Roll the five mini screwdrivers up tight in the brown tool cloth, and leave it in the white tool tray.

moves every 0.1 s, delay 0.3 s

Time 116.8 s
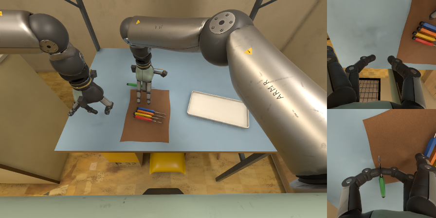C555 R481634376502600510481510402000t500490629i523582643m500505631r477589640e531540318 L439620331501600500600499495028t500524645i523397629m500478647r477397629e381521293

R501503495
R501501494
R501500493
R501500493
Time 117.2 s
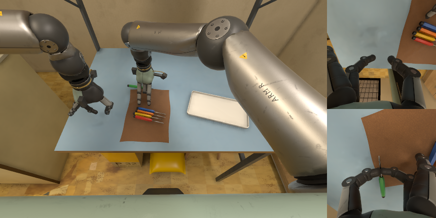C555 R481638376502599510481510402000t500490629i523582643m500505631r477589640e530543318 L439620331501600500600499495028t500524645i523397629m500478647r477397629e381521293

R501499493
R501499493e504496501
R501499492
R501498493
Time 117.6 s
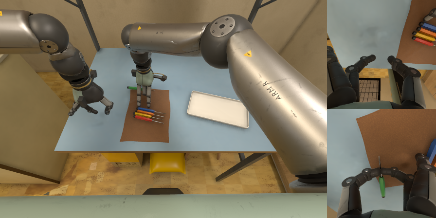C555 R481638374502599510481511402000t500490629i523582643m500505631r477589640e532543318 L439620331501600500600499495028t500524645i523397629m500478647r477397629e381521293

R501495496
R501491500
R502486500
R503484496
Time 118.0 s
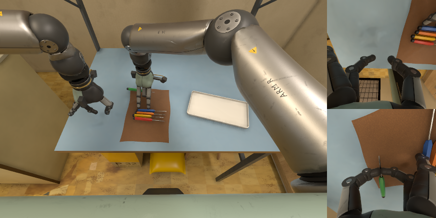C555 R481638372502599510481510402000t500490629i523582643m500505631r477589640e534541319 L439620331501600500600499495028t500524645i523397629m500478647r477397629e381521293

R507488483497498501500
R510494471495496501500
R513497465494496501500
R513499462493496501500
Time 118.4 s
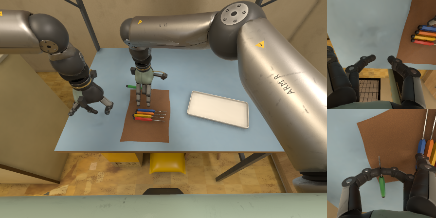C555 R482632371502599510481510402000t500490629i523582643m500505631r477589640e535537319 L439620331501600500600499495028t500524645i523397629m500478647r477397629e381521293

R513501462492495501500
R513501462492495500500
R513501462493495500500e519497501
R512502464494496501500
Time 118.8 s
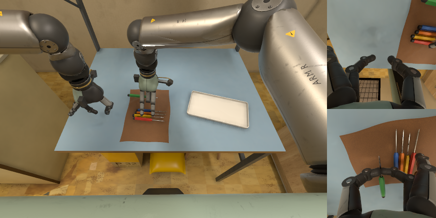C555 R486632356500600501488501401000t500490629i523582643m500505631r477589640e546534321 L439620331501600500600499495028t500524645i523397629m500478647r477397629e381521293

R509505473495498501500
R505507483497499500500
R501505492
hold
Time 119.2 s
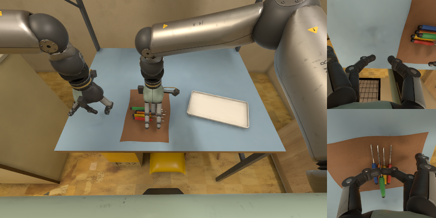C555 R491633340499600491494491401000t500490629i523582643m500505631r477589640e556533321 L439620331501600500600499495028t500524645i523397629m500478647r477397629e381521293

hold
hold
R512496506505503498500
R523493512510506496500
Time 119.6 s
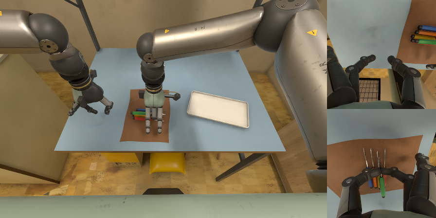C555 R491635337499599490495490401000t500490629i523582643m500505631r477589640e557535322 L438620331501600500600499495028t500524645i523397629m500478647r477397629e381521293

R527492515513508495500e511485497
R526493516513508494500e503479495
R518495523509505496500e497484496
R510497530504502498500
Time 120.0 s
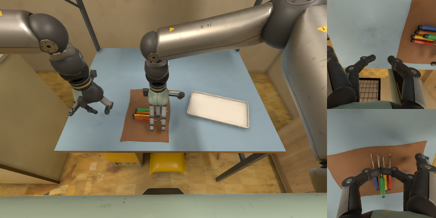C555 R496633340502600497490497401000t500490629i523582643m500505631r477589640e560533321 L439620331501600500600499495028t500524645i523397629m500478647r477397629e381521293

R505499535501501499500
R503501535
R502503528
R502505519
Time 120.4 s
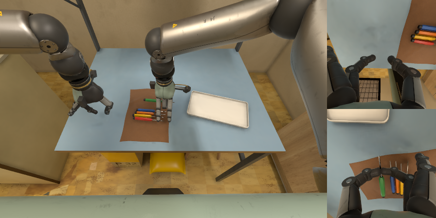C555 R504632353509599509483511402000t500490629i523582643m500505631r477589640e560527320 L438620331501600500600499495028t500524645i523397629m500478647r477397629e381521293

R502507509e496513503
R501507503e499510502
R501507500
R501506500501500500500
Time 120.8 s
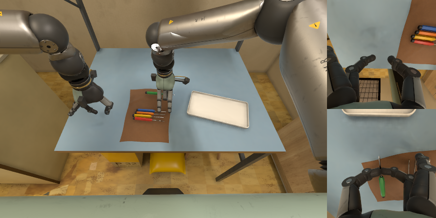C555 R505633363509599509482510402000t500490629i523582643m500505631r477589640e555530320 L438620331501600500600499495028t500524645i523397629m500478647r477397629e381521293

R501505500
R501503501
R501501502
R501500503
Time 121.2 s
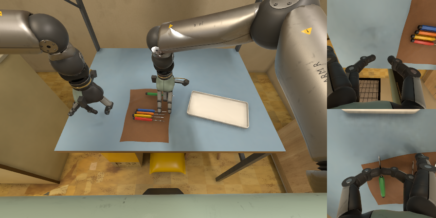C555 R505637365509599510482511402000t500490629i523582643m500505631r477589640e555533321 L438620331501600500600499495028t500524645i523397629m500478647r477397629e381521293

R501500505
R501500506
R501499507
R501498506
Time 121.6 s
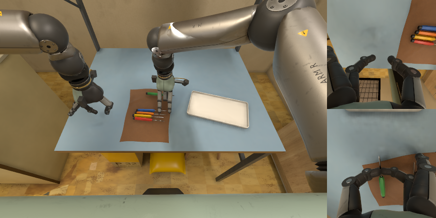C555 R505638366509599510482511402000t500490629i523582643m500505631r477589640e554534321 L438620331501600500600499495028t500524645i523397629m500478647r477397629e381521293

R501494502
R501490498
R501486495
R499484491500500501500
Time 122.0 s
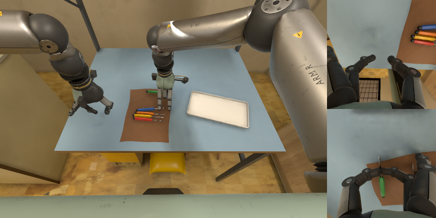C555 R505638369509599510482511402000t500490629i523582643m500505631r477589640e553535321 L438620331501600500600499495028t500524645i523397629m500478647r477397629e381521293

R494489480497499502500e502490498
R489495469495497503500e502494499
R486499464494497503500e502499500
R485500462493497503500e503501500
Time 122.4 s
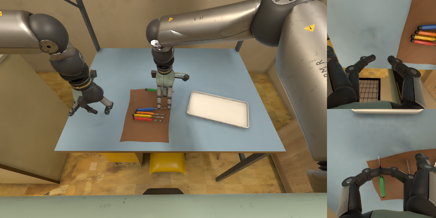C555 R504632366508599509482511402000t500490629i523582643m500505631r477589640e554531321 L438620331501600500600499495028t500524645i523397629m500478647r477397629e381521293

R486501463494497504500e503503501
R486501463494497504500
R488503466494497503500
R490505471495497502500
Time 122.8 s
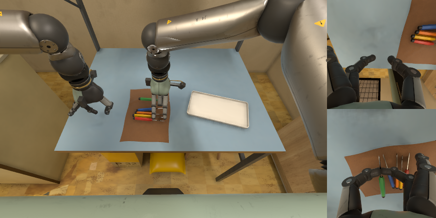C555 R497632351503600501487501401000t500490629i523582643m500505631r477589640e556529320 L438620331501600500600499495028t500524645i523397629m500478647r477397629e381521293

R494507481
R498508489
R500505495499500501500
R501501498
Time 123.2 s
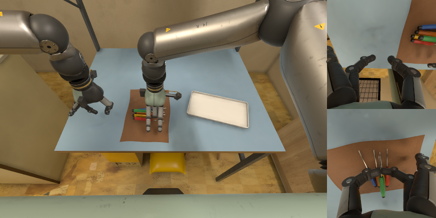C555 R492634338500600494491494401000t500490629i523582643m500505631r477589640e557531321 L438620331501600500600499495028t500524645i523397629m500478647r477397629e381521293

hold
hold
R501502499
R501505499501501500500
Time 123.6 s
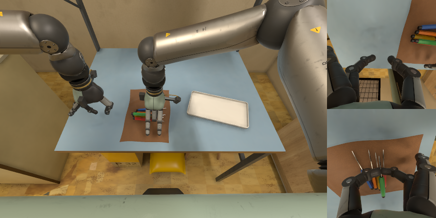C555 R492636336499600493491493401000t500490629i523582643m500505631r477589640e557533321 L438620331501600500600499495028t500524645i523397629m500478647r477397629e381521293

R500506499
R500505499500501500500
R501504499
R501503499
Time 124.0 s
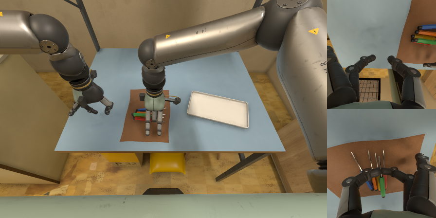C555 R491638336499600493490493401000t500490629i523582643m500505631r477589640e557534321 L438620331501600500600499495028t500524645i523397629m500478647r477397629e381521293

R501502499501500500500
R501501499
hold
R501500499
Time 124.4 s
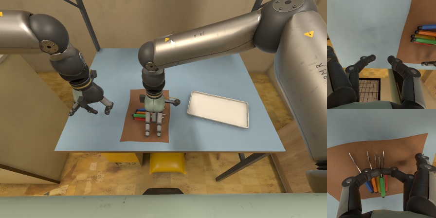C555 R491640336499600493490493401000t500490629i523582643m500505631r477589640e557536322 L438620331501600500600499495028t500524645i523397629m500478647r477397629e381521293

hold
hold
Rt500503498m500497498
Rt500501499m500499499r500501500
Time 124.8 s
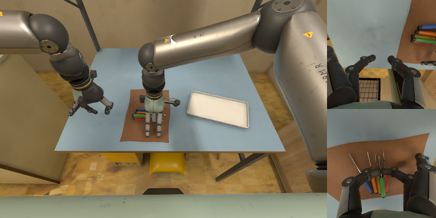C555 R491640336499600494490494401000t500490629i523582643m500505631r477589640e557536322 L438620331501600500600499495028t500524645i523397629m500478647r477397629e381521293

Rt500499500m500501500
hold
Rt500498500m500501500
Rt500496500i500508495m500505500r500506496
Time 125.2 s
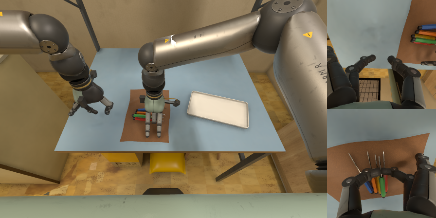C555 R491640336499600494490494401000t500490629i523582643m500505631r477589640e557536322 L438620331501600500600499495028t500524645i523397629m500478647r477397629e381521293

Rt500493500i500514492m500508500r500509493
Ri500513491m500508500r500510492
Rt500496500i500513491r500505496
Ri500509493m500503500
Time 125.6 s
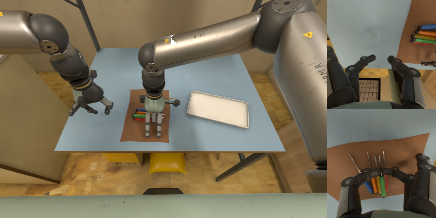C555 R491640336499600494490494401002t500488629i523585642m500508631r477592638e557536322 L438620331501600500600499495028t500524645i523397629m500478647r477397629e381521293

Rr500504497
Ri500503497r500504496
Rr500504496
hold
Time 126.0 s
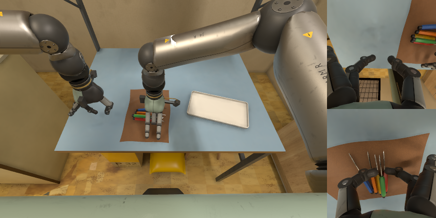C555 R491640336499600494490494401013t500483629i523601631m500514631r477598633e557536322 L438620331501600500600499495028t500524645i523397629m500478647r477397629e381521293

Ri500503497
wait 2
R501497499
R501495499
R501492499
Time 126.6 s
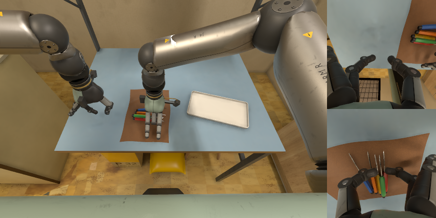C555 R491640336499600494490494401014t500483629i523600632m500515631r477598633e557536322 L438620331501600500600499495028t500524645i523397629m500478647r477397629e381521293

R501491499
R501491500
R502492502500499500500
R503494509500495500500
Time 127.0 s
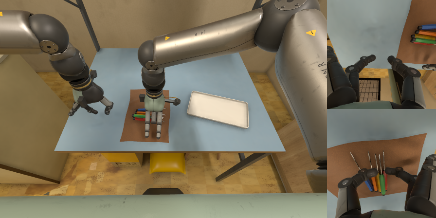C555 R491638336499600494490494401014t500483629i523600631m500515631r477598633e557535322 L438620331501600500600499495028t500524645i523397629m500478647r477397629e381521293

R504497516500491500500
R505499519501489500500
R505500519501490500500
R505502516501493500500
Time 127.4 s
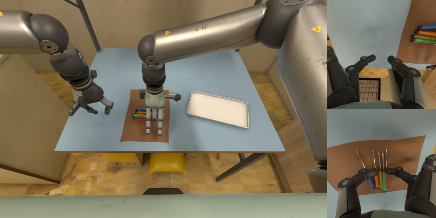C555 R492635339500600494495493400014t500483629i523600631m500515631r477598633e557533321 L438620331501600500600499495028t500524645i523397629m500478647r477397629e381521293

R505505512501496500500
R504507509
R503507507
R502504504
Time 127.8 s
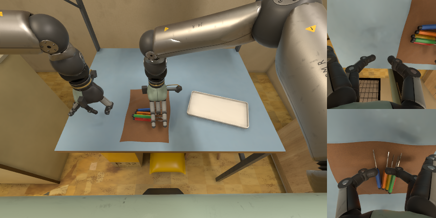C555 R494636346501600494507494400014t500483629i523600631m500515631r477598633e555532321 L439620331501600500600499495028t500524645i523397629m500478647r477397629e381521293

hold
hold
hold
R501501499
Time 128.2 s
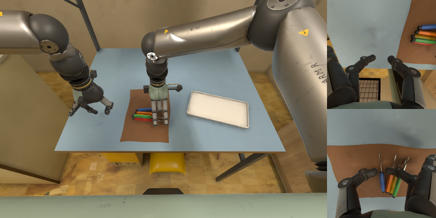C555 R495639350501600495508495400014t500483629i523600631m500515631r477598633e554534321 L439620331501600500600499495028t500524645i523397629m500478647r477397629e381521293

R501503499
R500504499
R500504498501500500500
R501505498
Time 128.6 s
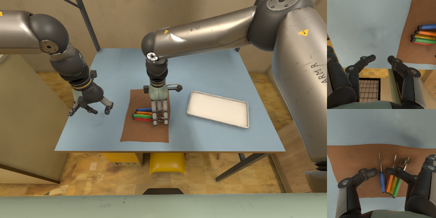C555 R495639350501600495508495400014t500483629i523600631m500515631r477598633e554534321 L438620331501600500600499495028t500524645i523397629m500478647r477397629e381521293

R501505499501500501500
R501504499501500501500e499501500
R501504499501501500500
R501503499501500500500
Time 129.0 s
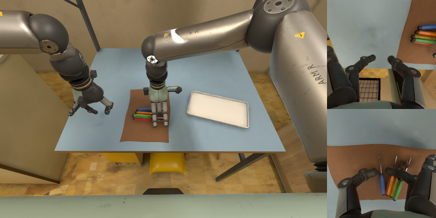C555 R495641350501600496508496400014t500483629i523600631m500515631r477598633e554536322 L439620331501600500600499495028t500524645i523397629m500478647r477397629e381521293

hold
hold
hold
Rt500503500i500502498m500497500
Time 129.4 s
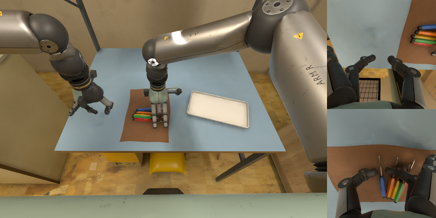C555 R495643350500600497508497400014t500483629i523600631m500515631r477598633e554536322 L439620331501600500600499495028t500524645i523397629m500478647r477397629e381521293

Rt500505500m500495500
Rt500505500m500495500
Rt500504500m500495500
Rt500504500i500503497m500495500
Rm500495500
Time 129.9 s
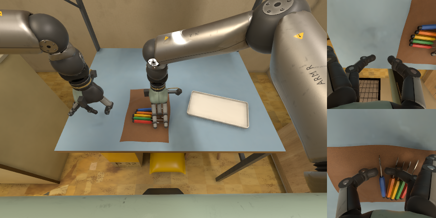C555 R495643350500600497508497400011t500485629i523600632m500513631r477598633e554536322 L438620331501600500600499495028t500524645i523397629m500478647r477397629e381521293

Rt500504500m500495500
Rt500504500
Rt500504500
Rt500501499i500503497m500497498r500504497
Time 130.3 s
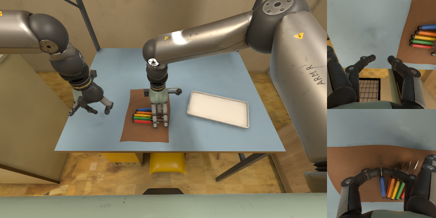C555 R495643350500600497508497400001t500489629i523599632m500507631r477598633e554536322 L438620331501600500600499495028t500524645i523397629m500478647r477397629e381521293

Rt500502497i500500499m500494496r500501499
Ri500497502r500497502
Rt500503497i500496503m500493496r500494505
R501498499i500497502r500494505
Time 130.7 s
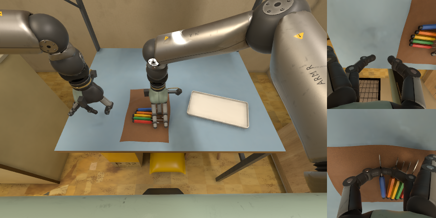C555 R495643350500600497508497400000t500491630i523599633m500506632r477599633e554536322 L438620331501600500600499495028t500524645i523397629m500478647r477397629e381521293

R501495499t500504498r500493505
R501491499i500501500r500496503
R501489499
R501488498r500498501
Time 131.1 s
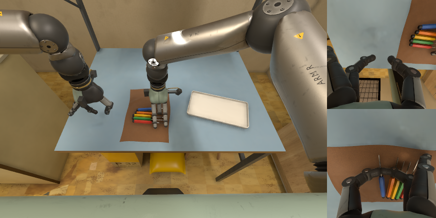C555 R495643350500600497508497400000t500490629i523591638m500505631r477596635e554536322 L438620331501600500600499495028t500524645i523397629m500478647r477397629e381521293

R501487498i500500499r500498501
R500487497500501500500i500498501
R499489494499503500500i500496502r500497502
R498493490499505500500i500494503r500496502
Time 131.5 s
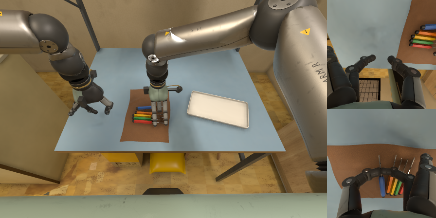C555 R495639350500600497508497400000t500490629i523591639m500505631r477591638e555533321 L438620331501600500600499495028t500524645i523397629m500478647r477397629e381521293

R497497486499507500500
R496499484498508500500i500495503
R496500484498508500500r500497501
R496501486498506500500
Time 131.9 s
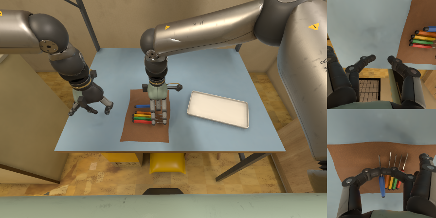C555 R494635348500600496504496400000t500490629i523587640m500505631r477588641e555531321 L438620331501600500600499495028t500524645i523397629m500478647r477397629e381521293

R498503491499504500500
R500504495
R501502497
hold
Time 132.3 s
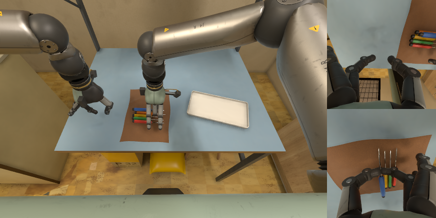C555 R492635341500600494493494400000t500490629i523583643m500505631r477583642e556533321 L438620331501600500600499495028t500524645i523397629m500478647r477397629e381521293

hold
R509493509507499498500
R516488518514498496500
R520485522516497495500
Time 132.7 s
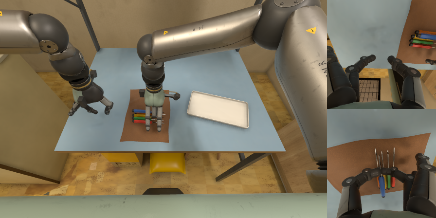C555 R491636340500600493491493401000t500490629i523583643m500505631r477583642e556533321 L438620331501600500600499495028t500524645i523397629m500478647r477397629e381521293

R519487521516497494500
R513494516511498496500
R507502510506499498500
R503506505e496501500
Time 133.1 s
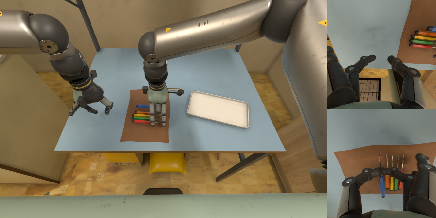C555 R497632347505599509494510401000t500490629i523582643m500505631r477583642e557528320 L439620331501600500600499495028t500524645i523397629m500478647r477397629e381521293

R501507502
R501506500
R501505498
R501504498
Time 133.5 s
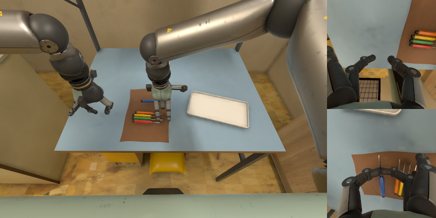C555 R501632352509598520497520402000t500490629i523582643m500505631r477583642e557526320 L438620331501600500600499495028t500524645i523397629m500478647r477397629e381521293

R501504497
R501502495
R501500494
R501499493
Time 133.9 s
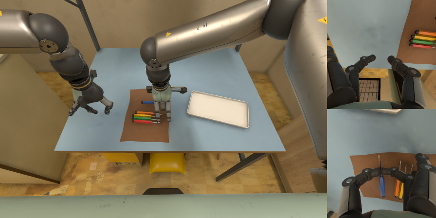C555 R501635353509598520497520402000t500490629i523582643m500505631r477583642e556528320 L438620331501600500600499495028t500524645i523397629m500478647r477397629e381521293

R500499492
R500499492
R500499491
R501499491
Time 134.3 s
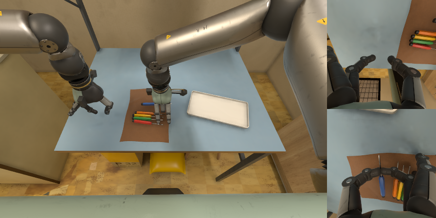C555 R501635351509598520497520402000t500490629i523582643m500505631r477583642e556528320 L438620331501600500600499495028t500524645i523397629m500478647r477397629e381521293

R501498492
R501495496
R501490499
R500487499
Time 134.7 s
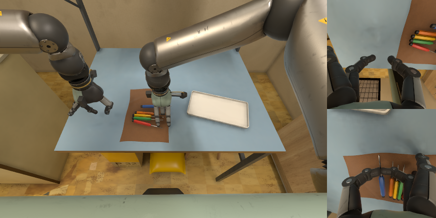C555 R500635347509598520497521402000t500490629i523582643m500505631r477583642e557528320 L438620331501600500600499495028t500524645i523397629m500478647r477397629e381521293

R498487497498500501500
R490493493492501503500
R484501490486502505500
R482508489485502506500
